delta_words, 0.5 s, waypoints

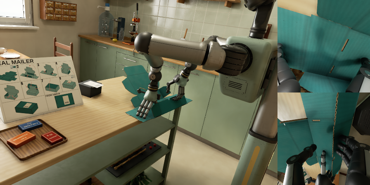R 276 481 1318, -36 93 10, 70 34 -63, 58, tips 0 -29 144, 23 50 146, 0 46 147, -23 43 147. L 130 562 1170, -2 100 -1, 49 2 87, 126, tips 0 103 125, 23 -102 129, 0 -102 128, -23 -102 128. Base. Camera 1380, 4 35 93, 99 -12 0

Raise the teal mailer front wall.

R right 54 down 15 near 44 tipnear 11 ccw 1 tipright 5 close 1t500489500i500481500m500490500r500494500 L left 1 down 8 near 3 tipnear 2 cw 1 tipleft 1t500492507i500500500m500499499r500500500 B500500500
